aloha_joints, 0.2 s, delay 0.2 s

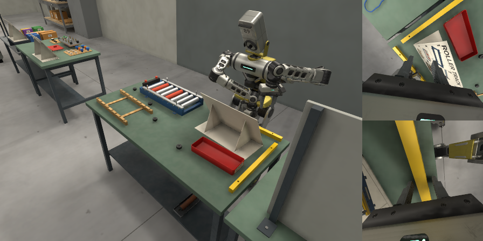R joints 87 -19 -112 92 -94 69 -159, 240 150 17, 0 0 -100, -100 -2 0, 48. L joints 129 59 -110 93 -69 103 79, 429 329 318, 0 0 -100, 72 -69 0, 47. Torso joints 418. Base. Camera 1467 769 937, -56 -60 -57, -73 68 0
[2.260, 1.025, -1.920, 1.626, -1.209, 1.800, 1.385, 0.43, 1.518, -0.339, -1.953, 1.604, -1.639, 1.211, -2.769, 0.43, 0.418, 0.000, 0.000, 0.000]

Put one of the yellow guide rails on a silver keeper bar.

[2.260, 1.025, -1.920, 1.626, -1.209, 1.800, 1.386, 0.43, 1.519, -0.337, -1.953, 1.607, -1.640, 1.210, -2.766, 0.07, 0.418, 0.000, 0.000, 0.000]
